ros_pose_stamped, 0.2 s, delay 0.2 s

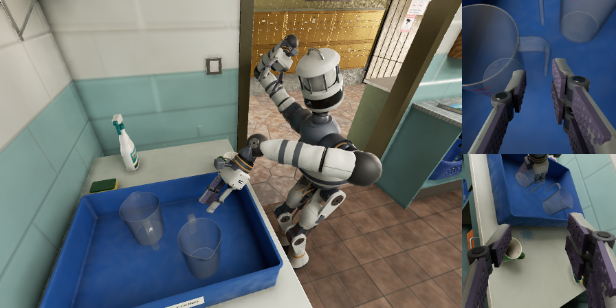R 254 -89 403, 63 60 -49, 72 -23 66, 60. L 576 254 162, 69 15 -71, 18 -98 -4, 28. Camera 634 703 675, -22 -78 -59, -96 27 0
right_pose: {position: {x: 0.2537, y: -0.0889, z: 0.4033}, orientation: {x: 0.598, y: 0.622, z: 0.505, w: 0.024}}
right_gripper: {position: 0.0599}
left_pose: {position: {x: 0.5761, y: 0.2538, z: 0.1619}, orientation: {x: -0.922, y: -0.076, z: -0.377, w: 0.052}}
left_gripper: {position: 0.0279}

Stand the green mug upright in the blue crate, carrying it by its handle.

right_pose: {position: {x: 0.3425, y: -0.0438, z: 0.3609}, orientation: {x: 0.540, y: 0.663, z: 0.499, w: 0.141}}
left_pose: {position: {x: 0.5566, y: 0.3295, z: 0.2257}, orientation: {x: -0.922, y: -0.099, z: -0.371, w: 0.050}}
left_gripper: {position: 0.0679}
